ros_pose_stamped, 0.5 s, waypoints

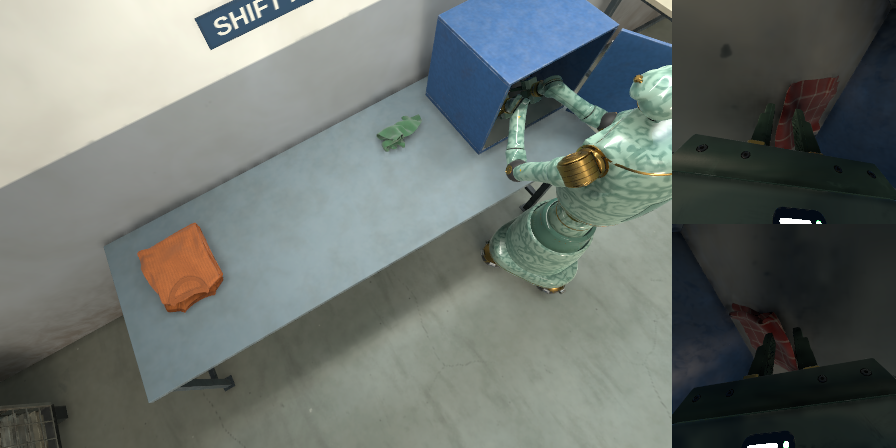R 608 -77 66, 66 13 -74, -74 1 -67, 26. L 608 50 60, 66 -12 -75, 75 1 66, 26. Base. Camera -161 1152 1547, 39 -10 -92, -48 -87 -11
right_pose: {position: {x: 0.6076, y: -0.0769, z: 0.0656}, orientation: {x: -0.671, y: 0.647, z: -0.209, w: 0.296}}
right_gripper: {position: 0.0260}
left_pose: {position: {x: 0.6080, y: 0.0502, z: 0.0595}, orientation: {x: 0.672, y: 0.649, z: 0.210, w: 0.289}}
left_gripper: {position: 0.0259}
base: {forward: 0.0000, left: 0.0000, turn_left: 0.000}

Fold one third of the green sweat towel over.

right_pose: {position: {x: 0.5357, y: -0.0811, z: 0.1698}, orientation: {x: -0.652, y: 0.618, z: -0.267, w: 0.350}}
right_gripper: {position: 0.0280}
left_pose: {position: {x: 0.5365, y: 0.0608, z: 0.1644}, orientation: {x: 0.653, y: 0.620, z: 0.267, w: 0.343}}
left_gripper: {position: 0.0274}
base: {forward: 0.0002, left: 0.0001, turn_left: 0.000}
